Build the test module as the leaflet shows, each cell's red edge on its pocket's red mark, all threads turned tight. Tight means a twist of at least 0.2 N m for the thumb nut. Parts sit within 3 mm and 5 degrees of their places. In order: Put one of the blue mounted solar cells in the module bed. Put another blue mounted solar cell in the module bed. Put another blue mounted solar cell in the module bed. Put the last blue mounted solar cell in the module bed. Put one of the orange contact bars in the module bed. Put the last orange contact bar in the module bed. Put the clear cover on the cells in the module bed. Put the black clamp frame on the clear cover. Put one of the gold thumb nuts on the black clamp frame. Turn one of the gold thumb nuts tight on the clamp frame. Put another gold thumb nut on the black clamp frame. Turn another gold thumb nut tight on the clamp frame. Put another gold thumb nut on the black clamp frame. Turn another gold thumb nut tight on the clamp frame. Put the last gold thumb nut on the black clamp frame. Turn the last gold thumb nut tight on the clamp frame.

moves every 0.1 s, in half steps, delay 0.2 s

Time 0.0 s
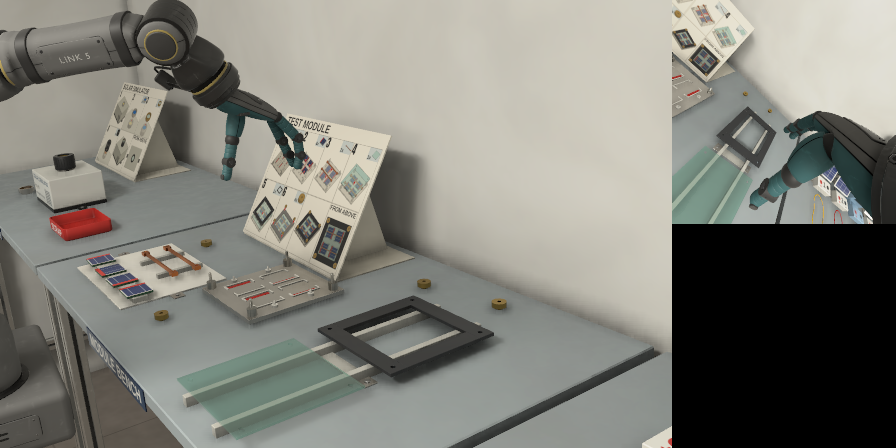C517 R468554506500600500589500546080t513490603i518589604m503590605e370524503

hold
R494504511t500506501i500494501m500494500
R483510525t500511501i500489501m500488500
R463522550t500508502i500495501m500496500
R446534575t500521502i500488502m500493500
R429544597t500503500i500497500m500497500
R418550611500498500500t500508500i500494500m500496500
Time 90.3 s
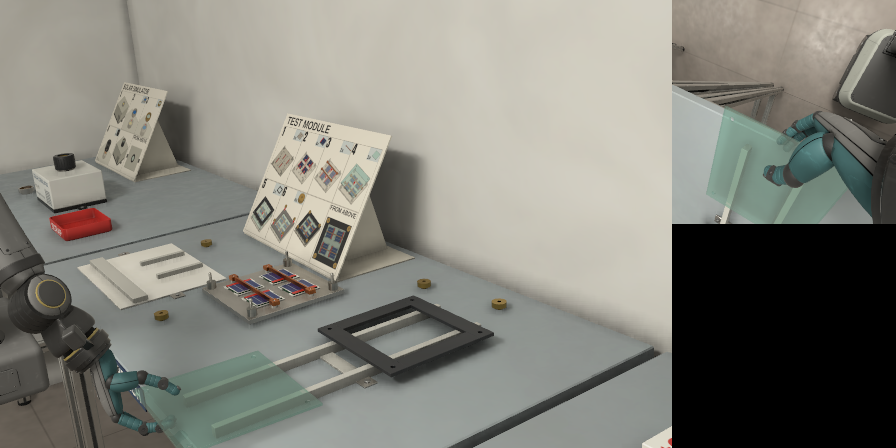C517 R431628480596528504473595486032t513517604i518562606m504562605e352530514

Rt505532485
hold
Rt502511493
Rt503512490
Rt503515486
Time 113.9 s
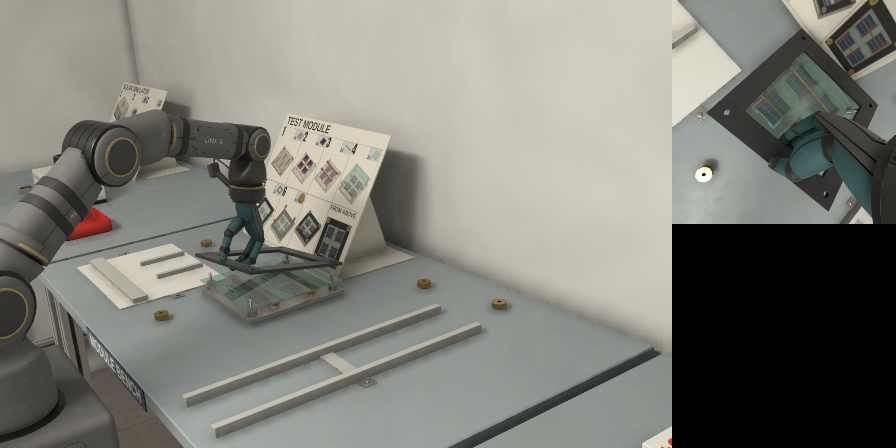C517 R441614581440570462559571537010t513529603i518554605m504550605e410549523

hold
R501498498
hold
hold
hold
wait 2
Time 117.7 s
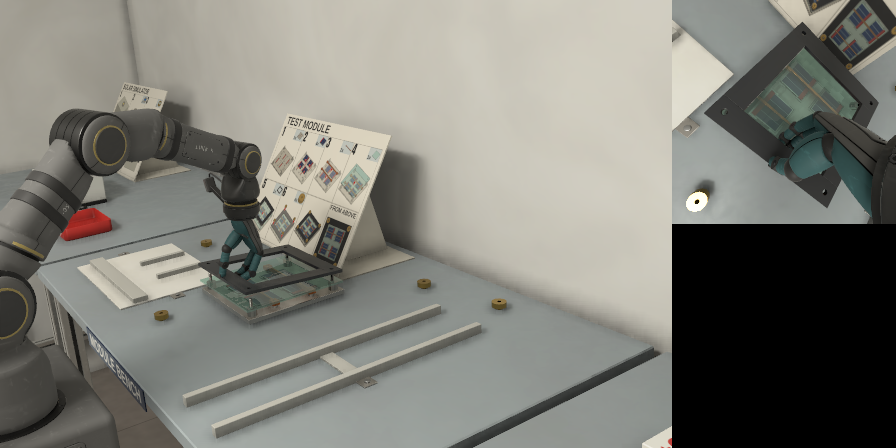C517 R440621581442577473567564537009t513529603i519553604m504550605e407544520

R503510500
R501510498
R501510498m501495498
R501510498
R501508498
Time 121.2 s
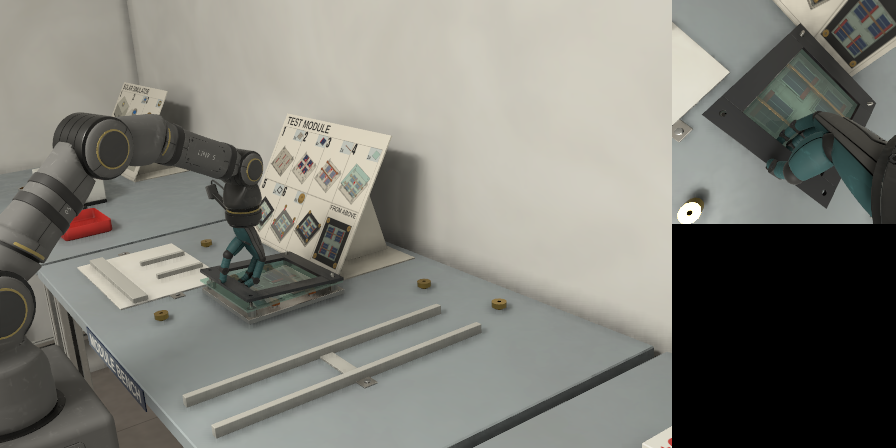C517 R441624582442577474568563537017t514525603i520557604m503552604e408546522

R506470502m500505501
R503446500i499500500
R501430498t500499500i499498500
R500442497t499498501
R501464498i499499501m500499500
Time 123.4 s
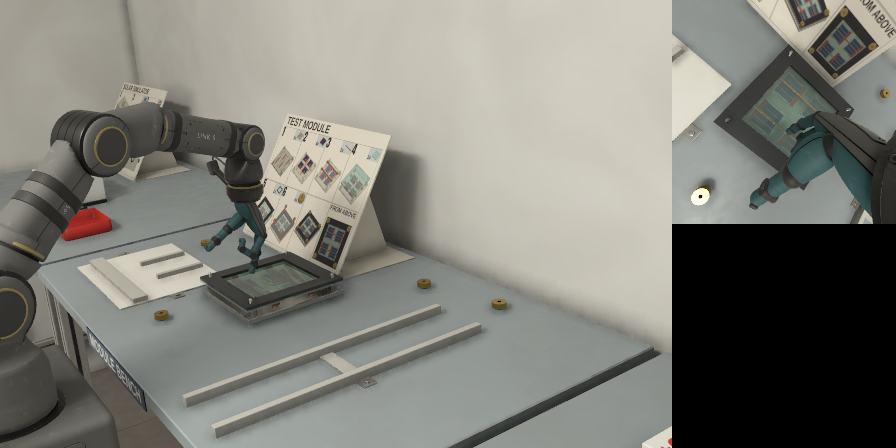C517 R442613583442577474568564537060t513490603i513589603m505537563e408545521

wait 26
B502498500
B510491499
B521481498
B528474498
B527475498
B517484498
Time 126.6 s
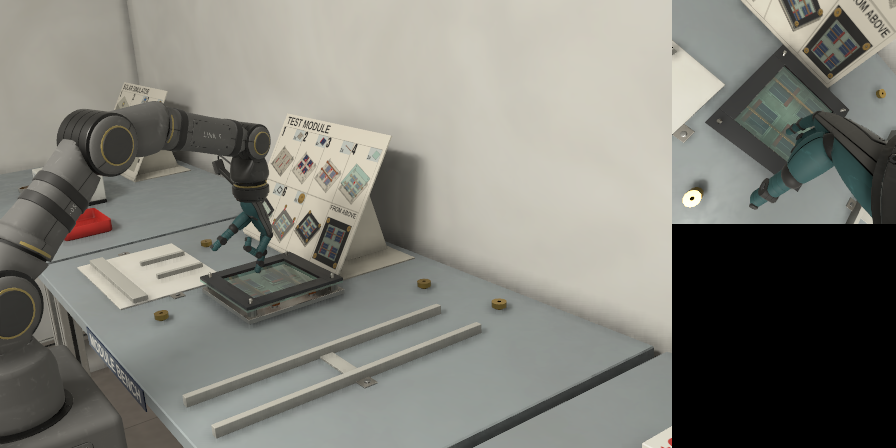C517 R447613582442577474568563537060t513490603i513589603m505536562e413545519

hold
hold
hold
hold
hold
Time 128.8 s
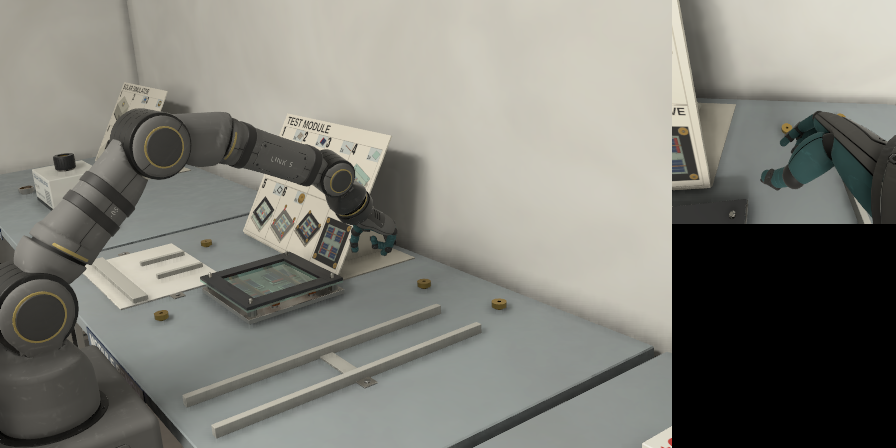C517 R505614581477583550597523507026t513512605i513565605m505537562e431544509

R584554500523536470500
R553552501516524480500
R526538500
hold
hold
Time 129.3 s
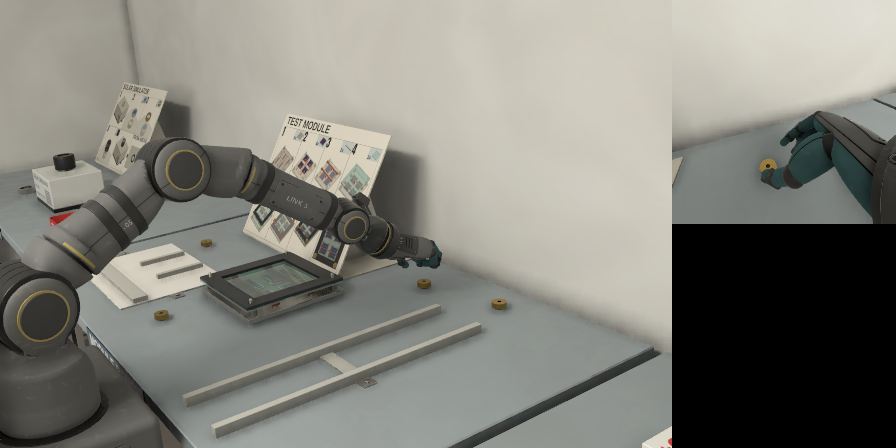C517 R527623582513572568598502480025t513513605i512565605m505537562e436555516

R500502500501500498500
hold
hold
hold
R500516513
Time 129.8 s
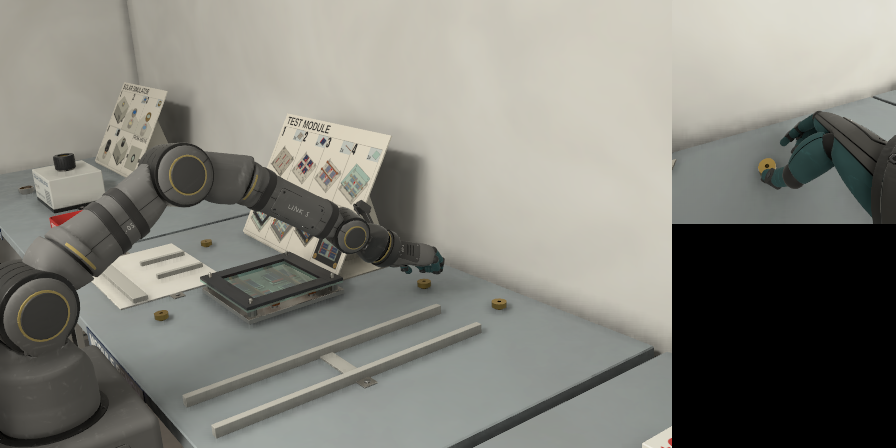C517 R529626582516571569597500478025t513513605i512565605m505537562e436558517

R503532525
R503544528
R504544518
R501530508
hold
hold
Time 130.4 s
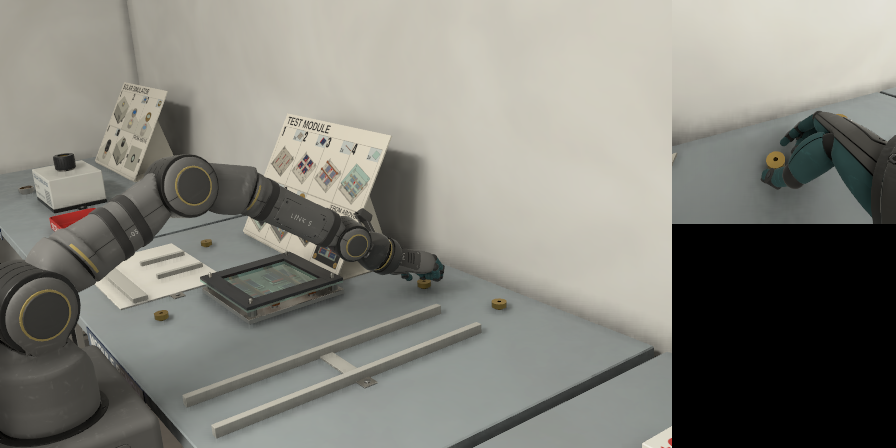C517 R529632585516571569597500478025t513513605i512565605m505537562e437563520

hold
hold
Rt500506500i500495500
hold
Ri500495500
Rt500505500i500495500
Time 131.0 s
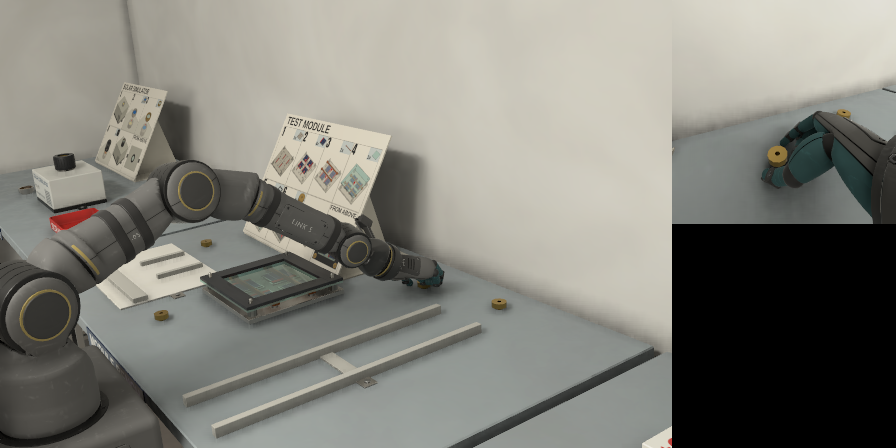C517 R529634586516571569597500478022t513515605i513563605m505537562e437565521

Rt500505500i500495500
Rt500505500i500495500
Rt500505500i500495500
Rt500503499i500497499
Rt500506498i501493498m500500498
Rt500508497i501492497m500500497
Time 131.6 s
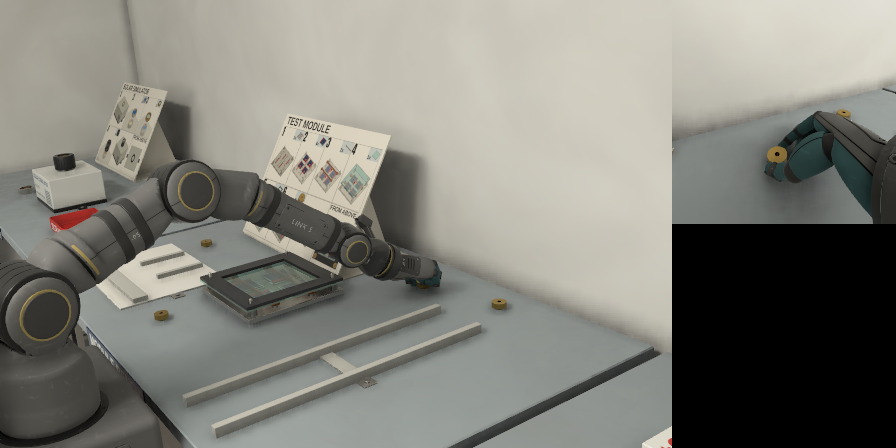C517 R529634586516571569597500478013t513522605i513557606m505536562e437565521

Ri501492498
Rt501509498m500500497
Rm500500497
hold
Ri501492498m500500497
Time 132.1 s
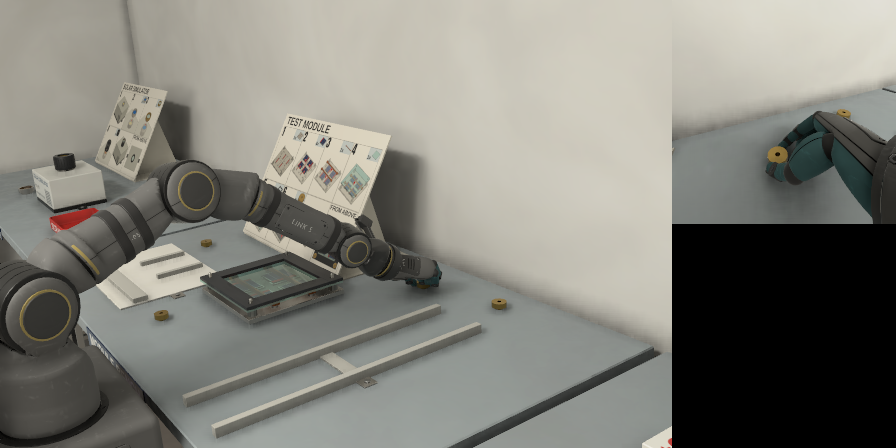C517 R529634586516571569597500478011t512522604i513556605m505537559e437565521

hold
R501496498
R501480498m500500498
R498460499
R488438499500490500500
R474426497500478500500m500501499
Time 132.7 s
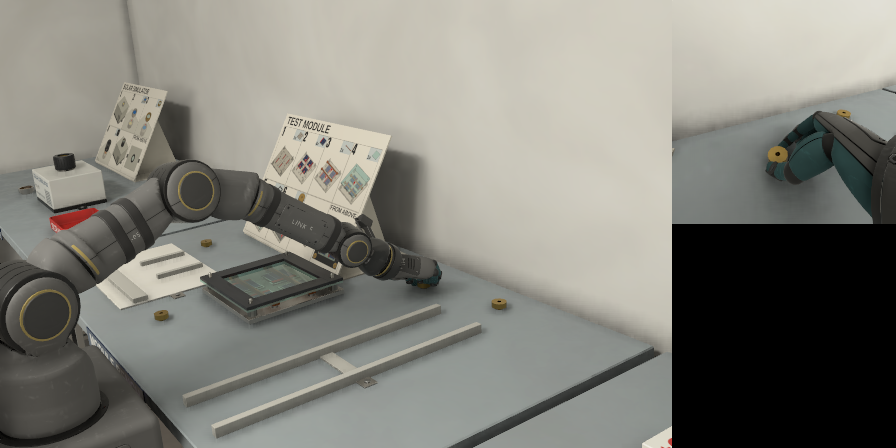C517 R529633586516571569597500478011t513523604i512556605m505537555e437565521

R454438494499458502500
R436456498499444502500
R422470502500432500500
R415472505503424500500
R411472504504420498500
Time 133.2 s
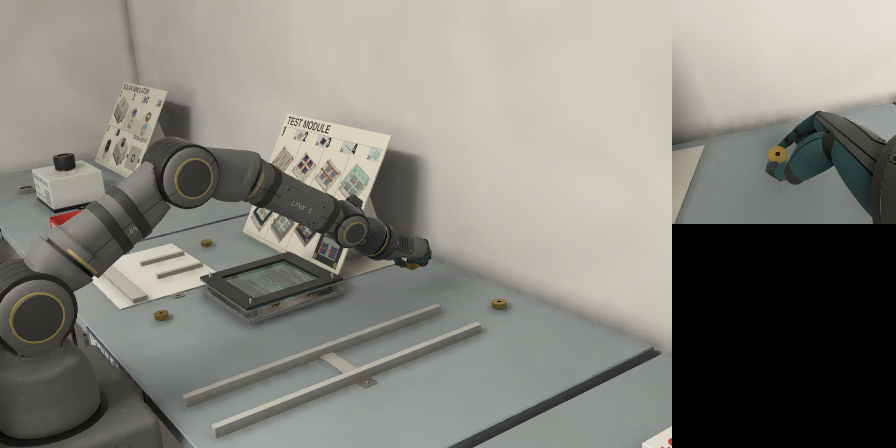C517 R522623585503572570600501494011t513523604i512556605m505538553e441555508

R410472501504418498500
R410474501504416498500
R410478501503416500500
R416484500504422501500
R423490501503430502500
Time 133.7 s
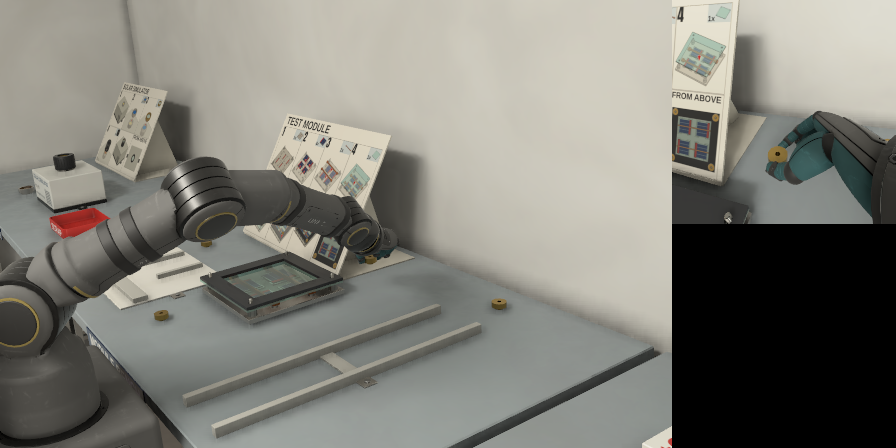C517 R505619586471572563591501541011t513523604i512556605m505538553e451560485

R440504499503446502500
R463520499502466501500
R481524498
hold
R497508500
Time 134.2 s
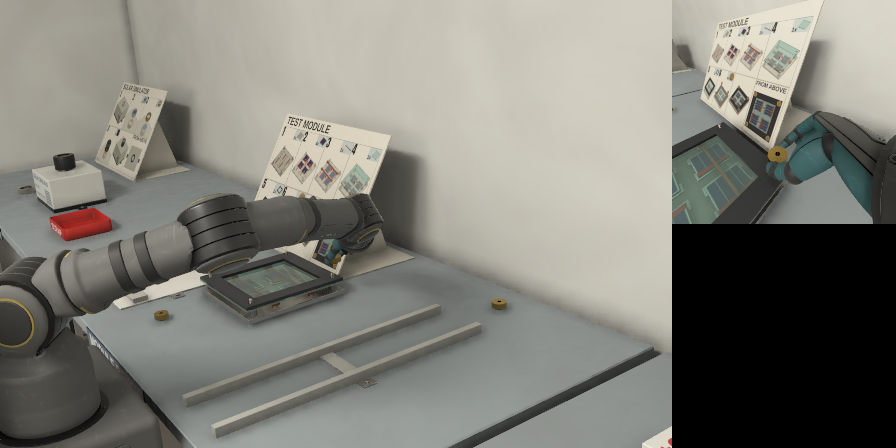C517 R488618586444571543561500579011t513523604i512556605m505538553e455570482

R500502500500498500500
R500500500
hold
hold
hold
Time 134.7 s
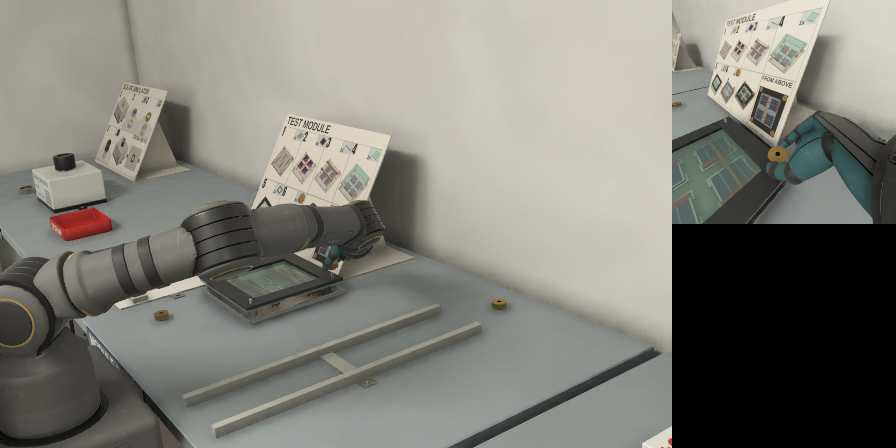C517 R487621586443571541558500581011t513523604i512556605m505538553e456572482

hold
R500502500
R500506500
R500512500499500502500
R500512500
R500514500
R500512500
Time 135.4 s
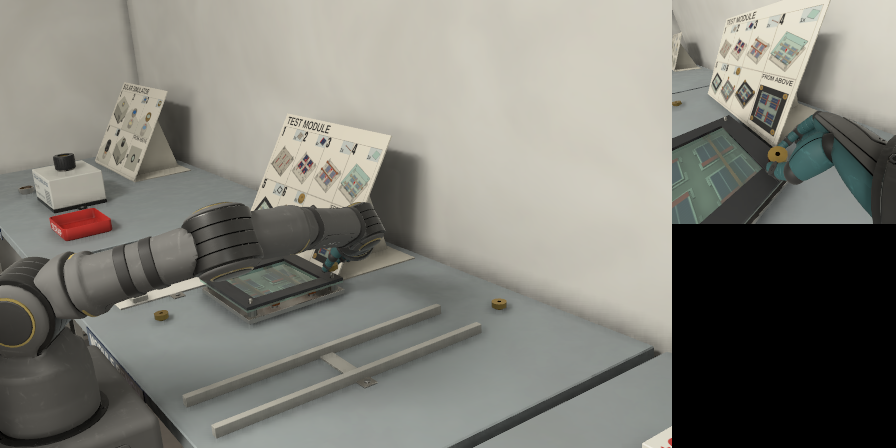C517 R487622586442571541558500581011t513523604i512556605m505538553e456572482

R501510498
hold
hold
hold
Rt501505499i501494499
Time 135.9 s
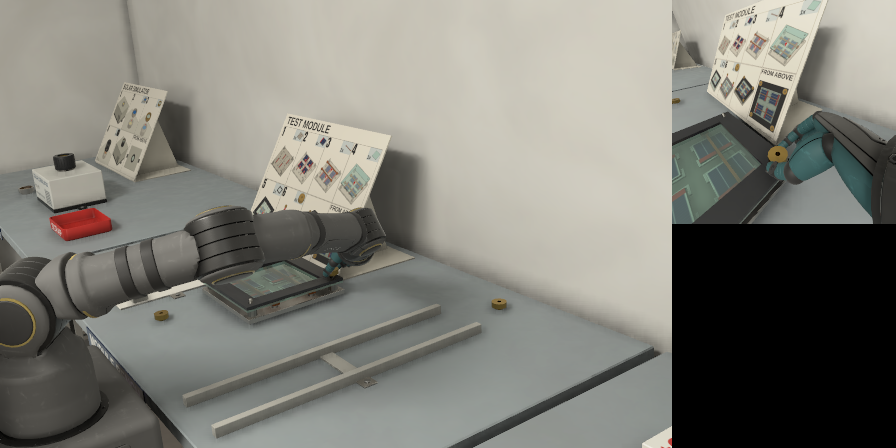C517 R487624586442571541558501581011t513523604i512557605m505538553e456573483

Rt500501500i500499500
Rt500499500i500501500
Rt500498500i500501500
Rt500498500i500502500
Rt500497500i500502500
Rt500493500i500507500m500499502
Rt500488500i500512500m500500505
Rt500486500i500512500m500500505
Rm500500505
Rm500500504
Rm500499504
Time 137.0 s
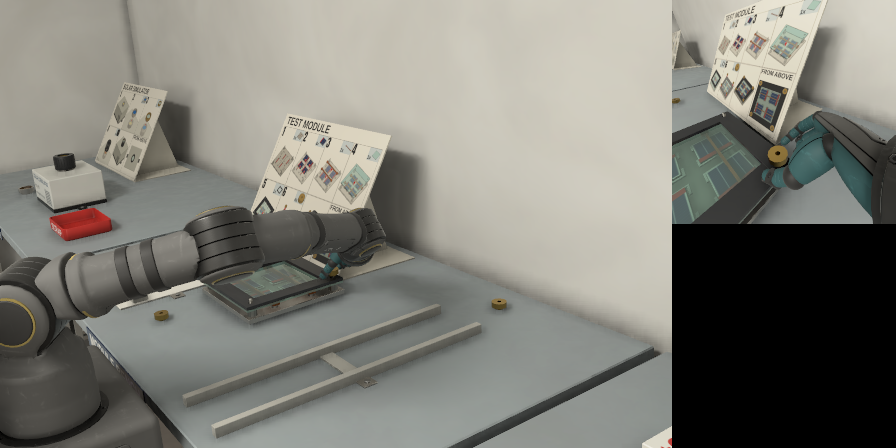C517 R487624586442571541558501581030t512511604i512570606m505537557e456574483

hold
hold
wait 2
R500498500498496496500
R499498502494482485500
R499496504489466471500
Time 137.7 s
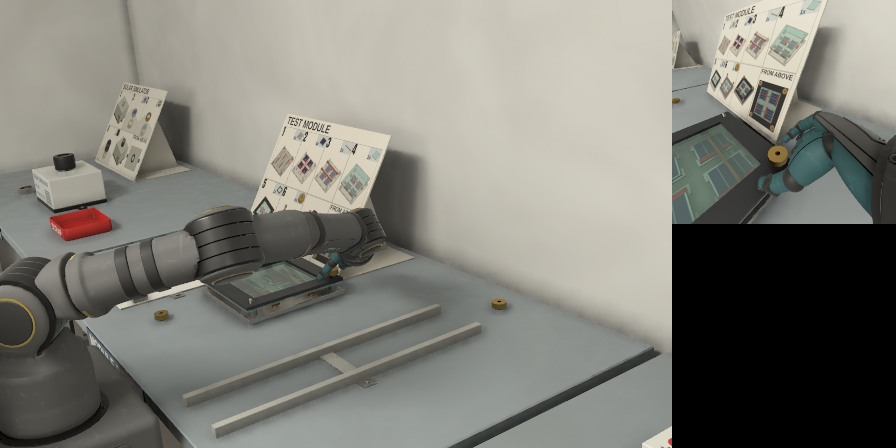C517 R487624586442571541558501581037t512505604i512573605m505536562e456573483

R498494506486454463500
R498494506483448456500
R496494505485446455500
R495494503487444452500
R495496503490444451500
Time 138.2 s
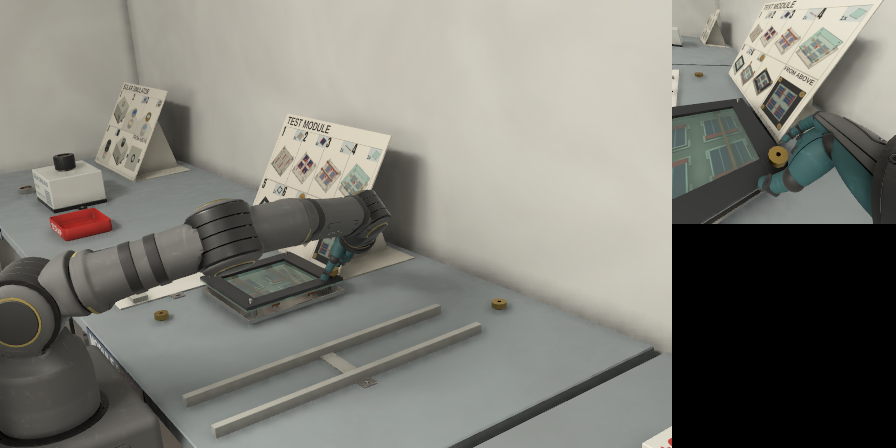C517 R487624586451585521535498594037t512505604i512573605m505536562e455573490

R493496502493444451500
R493498502497444452500
R494498501500444452500
R493500499503448454500
R493500499502454461500
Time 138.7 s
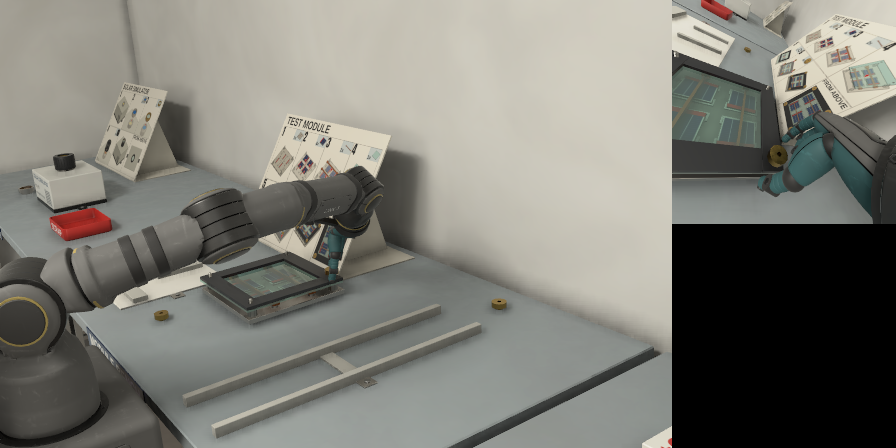C517 R487624586475597502500498600037t512505604i512573605m505536562e453572498

R496500499501470473500
hold
hold
hold
hold
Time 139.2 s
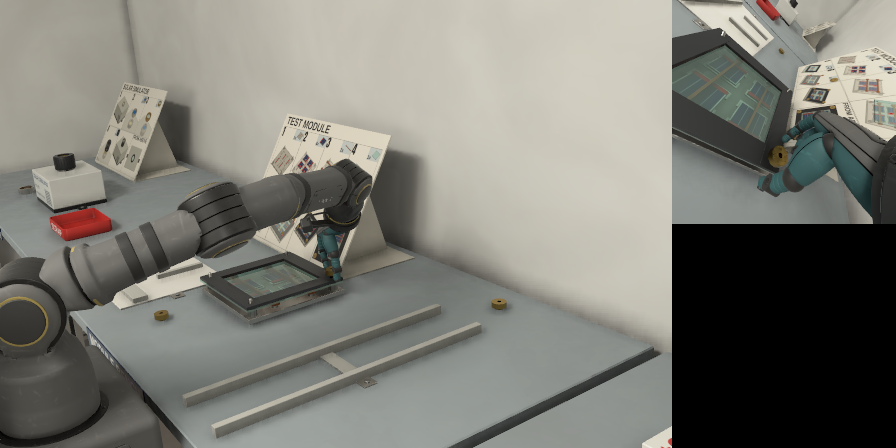C517 R487624586500600500471500596037t512505604i512573605m505536562e452570499

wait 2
R518496481
R534494463502500501500
R539494454
R531498458e510510475
R518498464
R508500463i501496500
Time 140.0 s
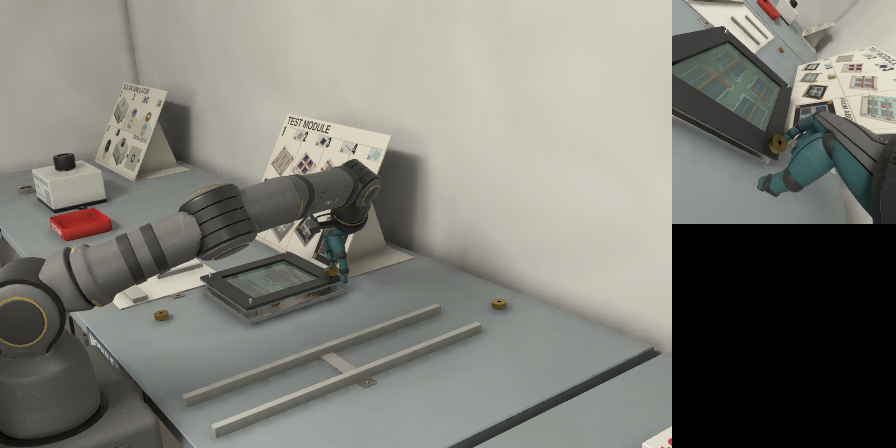C517 R490623582500600500471500596037t512505604i512574605m505536562e453570497

R494498462i502494501
R480498467i503493501
R467498477i503493501
R459500491i504496500
R464500507i503499500
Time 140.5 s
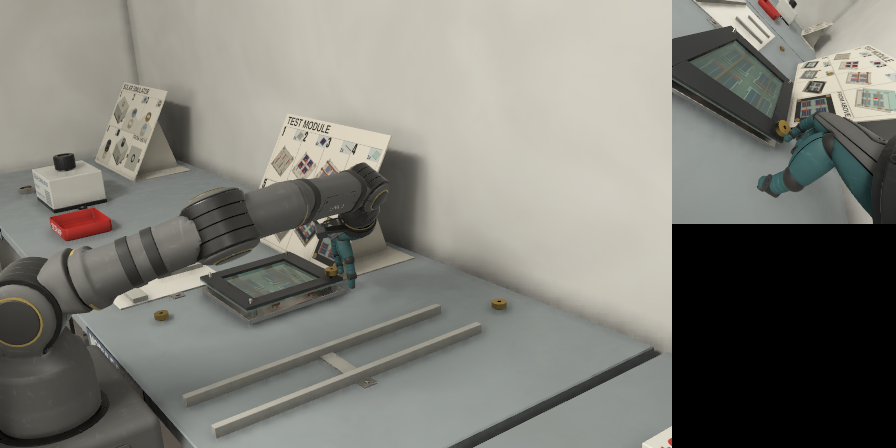C517 R493623576500600501472499596039t512505604i510576605m505536562e454569490

R471500521i501502500
R484500530i499503500
R494500533
R509500530i498504500
R521498524i498505500
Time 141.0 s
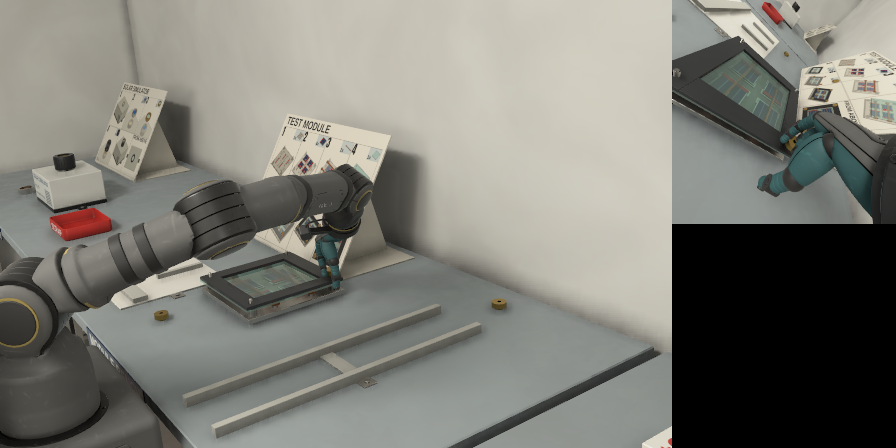C517 R486623577500600500471500596036t512505604i514570605m505536562e453566488

R530500516i497505500
R535500504
R535500492
R528500481i498496500
R519500472i499495500
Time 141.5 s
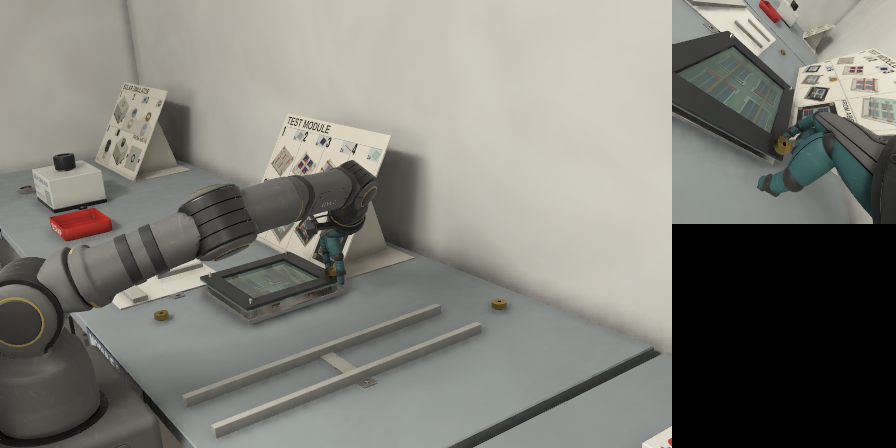C517 R489623581499600500471499596040t512505604i512578605m505536562e453570494

R509500466i500493500
R494498465i502493500
R480498467i503492500
R469498478
R461498492i503496501
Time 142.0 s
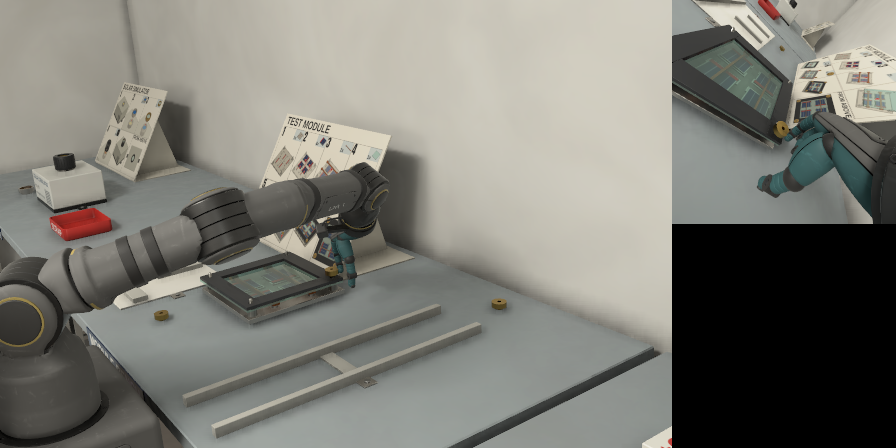C517 R493624577500600501471499596039t513505604i510576604m505536562e454570492

R465498508i502500501
R471500521i501502501
R482500529i500504500
R494500533i499506500
R509500530i499506500
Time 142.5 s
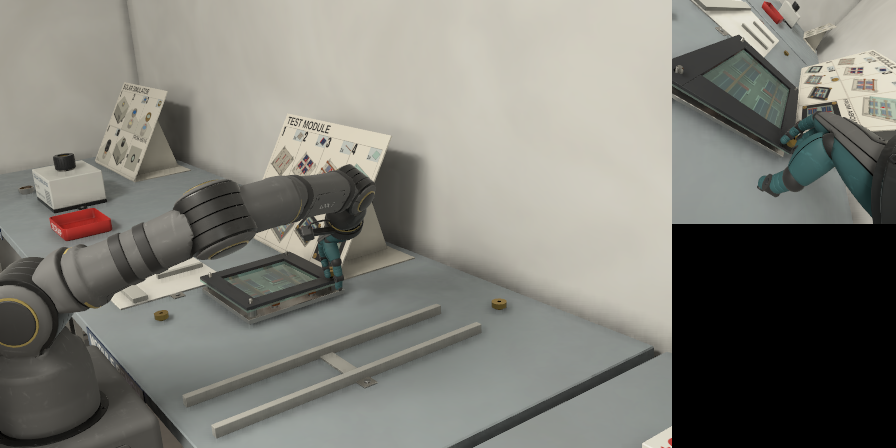C517 R487624575500600500471500596034t512505604i514568605m505536562e453566487

R523500526i498507499
R530500516i498506499
R535500504i497503499
R533500490i498499500
R528500481
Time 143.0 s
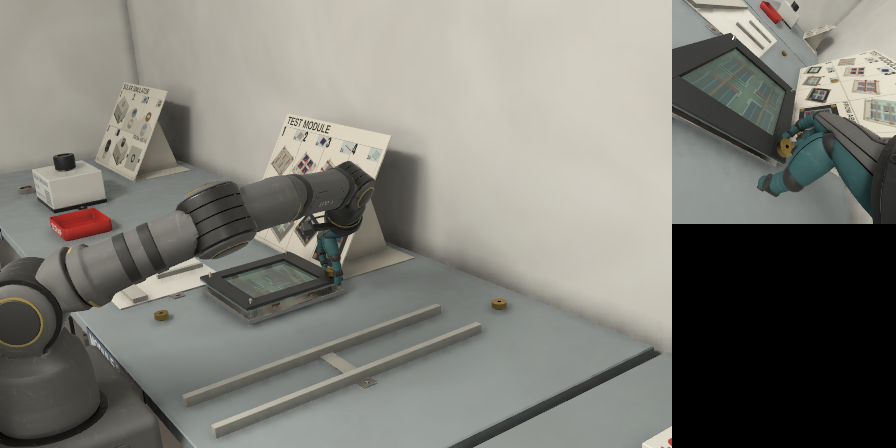C517 R488624581499600500470499595039t512505604i514577605m505536562e453569494

R519500472i499496501
R509500466i500494501
R494498465i501492501
R482498468i503490501e505486455
R467500477i503491501
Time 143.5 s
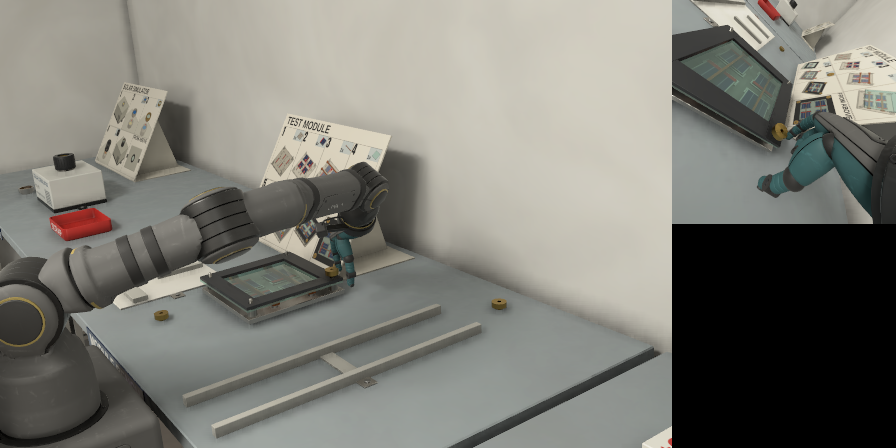C517 R493624578500600501471499596041t513505604i510580604m505536562e454570494

R459500491i503494501
R464498507i502498500
R471500521i501502500
R482500529i500504500
R494500533i499506500
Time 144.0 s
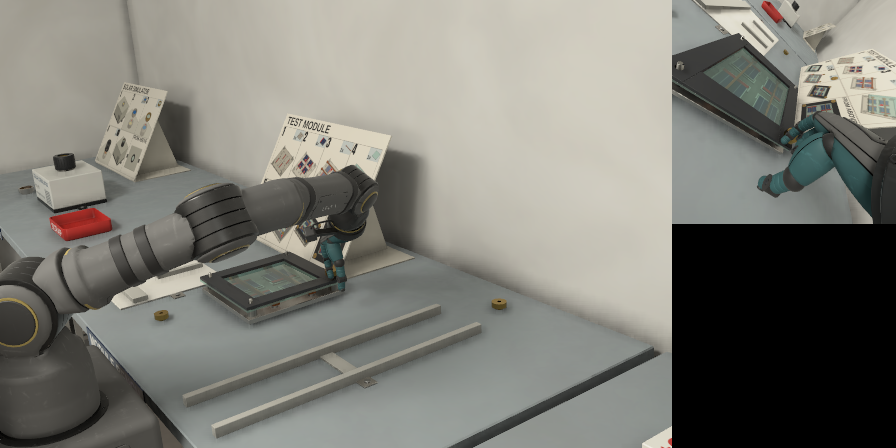C517 R488624574500600500471500596035t512505604i513569606m505536562e454567486

R511500531i499506500
R522500527i498507499
R530500516i498506499
R536500503
R533498490i498499500
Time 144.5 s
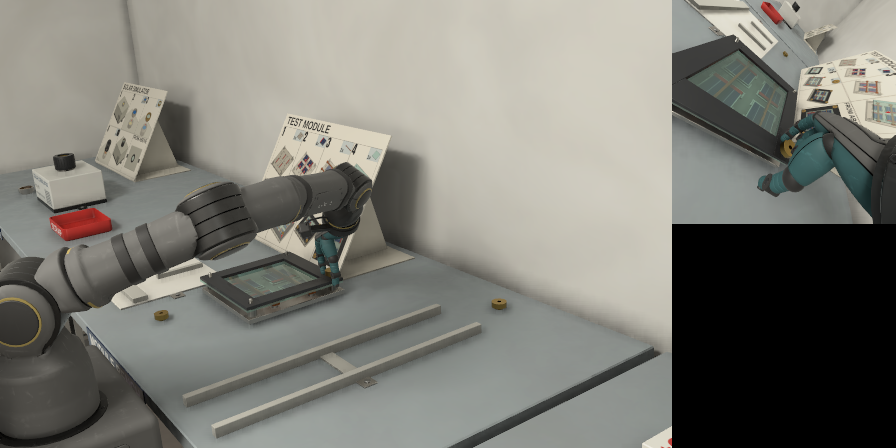C517 R486624580499600500470500595037t512505604i514572606m505536562e453568492

R528498481i499497500
R518498474i499495500
R509500466i500494501
R494500465i501492501
R480498467i503491501
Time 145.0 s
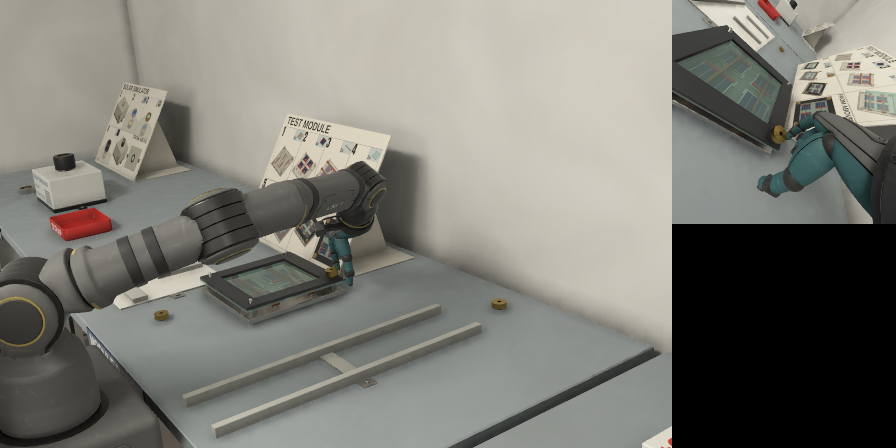C517 R492624580500600500471499596040t513505604i511579604m505536562e453571495

R467500477i503492501
R458500492i503495501
R464498507i502499501
R471500521i501502500
R485500529i500503500
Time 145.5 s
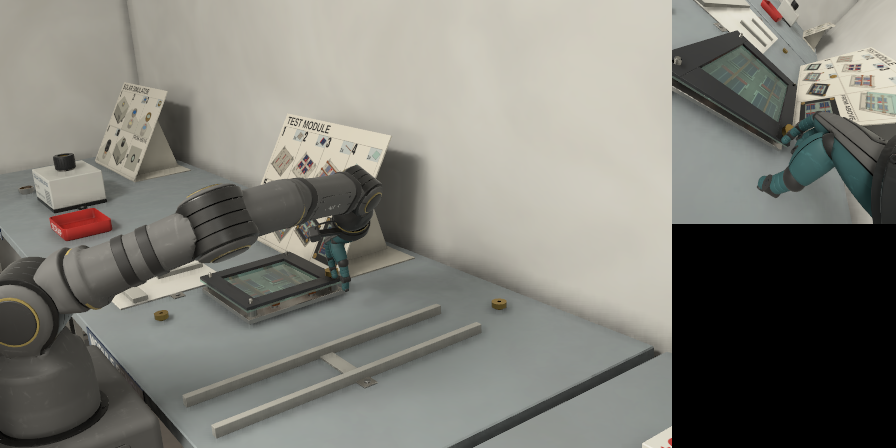C517 R489624574500600501471499596035t512505604i512570605m505536562e454567487

R496500535i499505500
R508500535i499505500
R517500536i498507499
R513500538i498506499
R505502539
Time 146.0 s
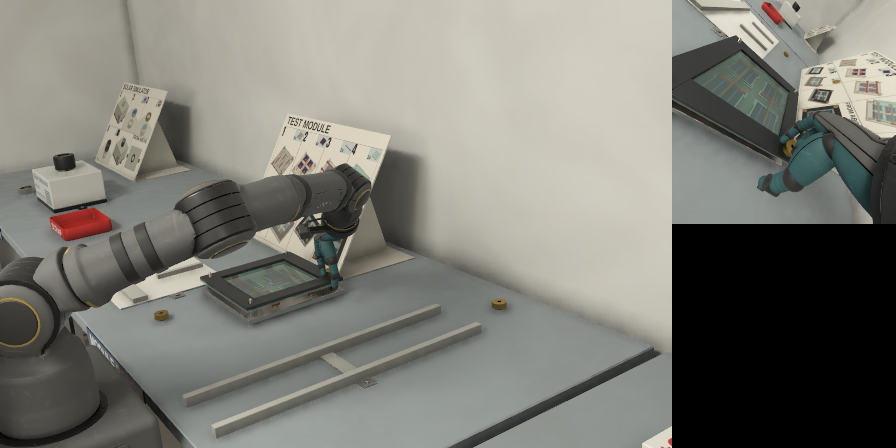C517 R486624579500600500470500596036t512505604i514570606m505536562e453567491

R497500530i499500500
Ri500498500
hold
hold
hold
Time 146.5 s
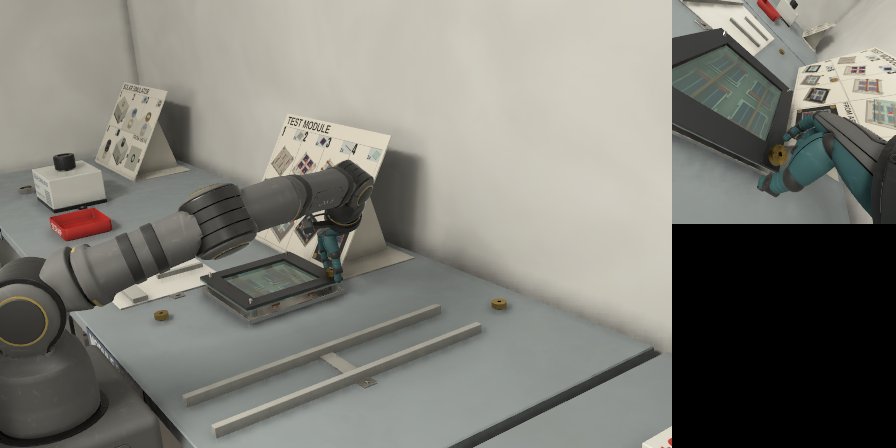C517 R487624586499600500471500596038t513505604i512575605m505536562e452570498

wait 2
R516498482
R532498466
R536498457
R529498459
R517498462
R507500462498500499500i501497501
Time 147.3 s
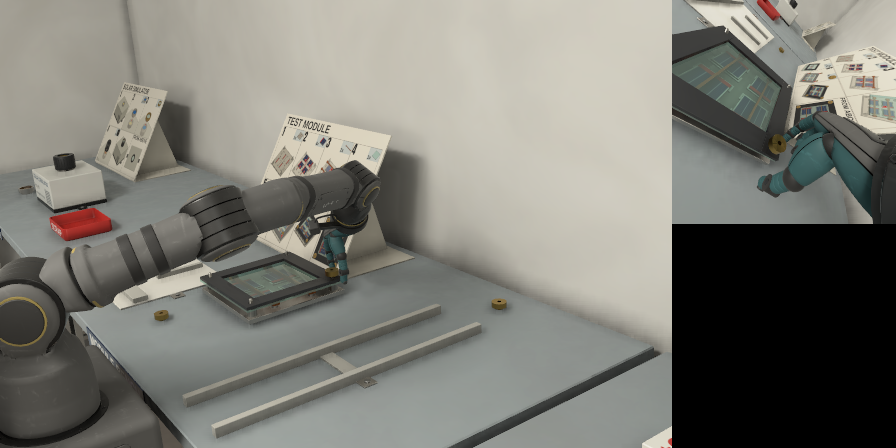C517 R490624583500600500471500596038t513505604i512574605m505536562e453571497

R494500462i501493501
R482498465i503491501
R467500477i504491501e502486461
R458500492i504494501
R463500509i503499501
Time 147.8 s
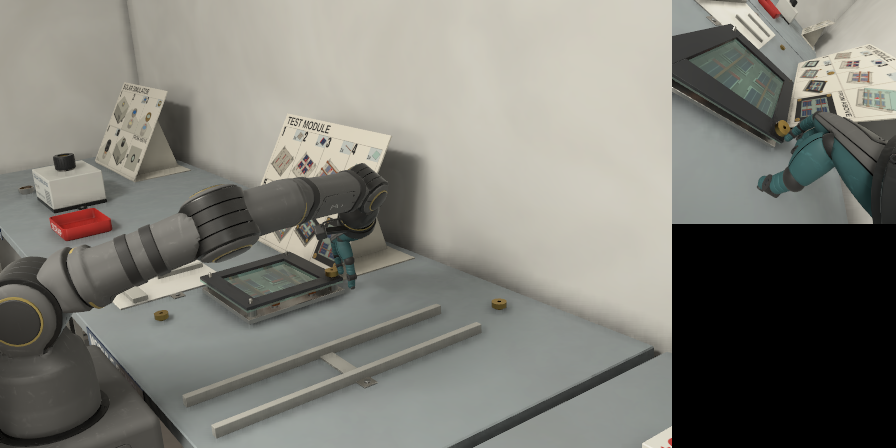C517 R493624576501600500472500596038t513505604i510575605m505536562e454568490

R471500521
R485500529i500503500
R497500533i499504499
R509498530i498504499
R520498526i498506499
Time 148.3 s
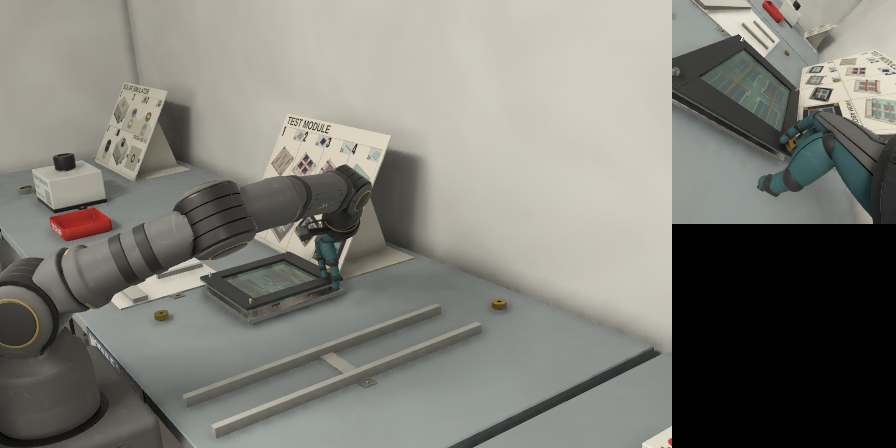C517 R486624577500600500471500596035t512505604i515570606m505536562e453566488

R530498516
R535500504i497503500
R533500490i497500500
R528500481i498497500
R519500472i499495500
